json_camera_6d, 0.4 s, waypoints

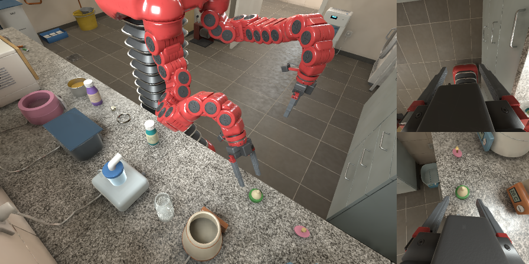R 180 159 707, 35 91 24, -82 42 -39, 67. L 380 -98 832, -3 65 76, -61 59 -53, 80. Camera 703, 3 -65 -76
{"right": {"position": [0.180, 0.159, 0.707], "rotation": [0.452, 0.065, -0.890, -0.823, 0.417, -0.387], "gripper": 0.067}, "left": {"position": [0.380, -0.098, 0.832], "rotation": [0.794, 0.475, -0.380, -0.608, 0.590, -0.531], "gripper": 0.080}}

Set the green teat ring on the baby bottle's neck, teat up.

{"right": {"position": [0.206, 0.222, 0.722], "rotation": [0.452, 0.068, -0.889, -0.826, 0.408, -0.389], "gripper": 0.067}, "left": {"position": [0.380, -0.097, 0.833], "rotation": [0.794, 0.475, -0.379, -0.607, 0.591, -0.532], "gripper": 0.080}}
